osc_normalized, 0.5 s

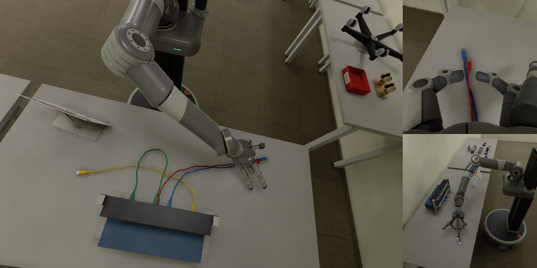R 528 522 62, -9 74 -67, 99 13 1, 23, tips 0 -24 158, 30 125 157, 0 22 160, -30 123 158. Base. Camera 801 163 820, -42 12 -90, -11 98 18

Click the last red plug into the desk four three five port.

[-0.032, 0.089, -0.030, 0.002, 0.000, 0.028, 0.63, 0.000, -0.019, 0.000, 0.000, 0.000, 0.000, 0.000, 0.019, 0.000, 0.000, 0.000, 0.000, 0.000, 0.000, 0.000]
